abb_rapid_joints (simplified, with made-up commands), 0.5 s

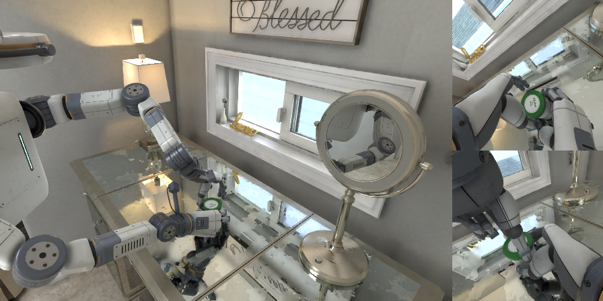R joints 53 4 -74 55 -131 14 -111, 556 165 17, -1 81 -59, 100 4 4, 54, tips 15 11 125, 24 81 125, 6 79 125, -10 43 56, -22 42 51. L joints 97 24 -118 79 -115 79 -64, 555 176 66, 1 -1 -100, -60 -80 0, 81, tips 15 2 124, 23 -94 125, 6 -94 125, -10 -40 61, -22 -40 55. Torso joints 506. Camera 652 -512 602, -7 89 -45, 100 8 1
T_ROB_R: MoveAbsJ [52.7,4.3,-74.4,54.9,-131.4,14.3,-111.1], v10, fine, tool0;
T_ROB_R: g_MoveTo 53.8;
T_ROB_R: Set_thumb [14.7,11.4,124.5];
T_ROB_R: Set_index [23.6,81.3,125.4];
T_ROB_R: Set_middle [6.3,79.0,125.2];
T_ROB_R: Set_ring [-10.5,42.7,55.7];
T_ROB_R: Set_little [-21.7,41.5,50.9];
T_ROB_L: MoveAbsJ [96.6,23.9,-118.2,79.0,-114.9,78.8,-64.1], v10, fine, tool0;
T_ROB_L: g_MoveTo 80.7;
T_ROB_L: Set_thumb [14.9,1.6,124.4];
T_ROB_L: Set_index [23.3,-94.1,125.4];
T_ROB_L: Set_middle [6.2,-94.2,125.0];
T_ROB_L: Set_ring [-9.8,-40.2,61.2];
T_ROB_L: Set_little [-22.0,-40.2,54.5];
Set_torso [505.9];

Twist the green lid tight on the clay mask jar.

T_ROB_R: MoveAbsJ [52.7,4.2,-74.6,54.6,-131.2,14.3,-111.2], v10, fine, tool0;
T_ROB_R: g_MoveTo 38.8;
T_ROB_R: Set_thumb [16.6,48.4,115.5];
T_ROB_R: Set_index [21.9,61.1,121.9];
T_ROB_R: Set_middle [5.5,60.1,120.2];
T_ROB_R: Set_ring [-10.7,43.0,55.3];
T_ROB_R: Set_little [-21.2,41.5,51.0];
T_ROB_L: MoveAbsJ [89.2,7.9,-113.6,46.4,-102.4,95.9,-49.2], v300, fine, tool0;
T_ROB_L: g_MoveTo 78.9;
T_ROB_L: Set_thumb [14.9,0.1,124.4];
T_ROB_L: Set_index [23.3,-93.8,125.4];
T_ROB_L: Set_middle [6.1,-94.6,124.9];
T_ROB_L: Set_ring [-9.7,-40.5,66.2];
T_ROB_L: Set_little [-21.1,-39.2,59.4];
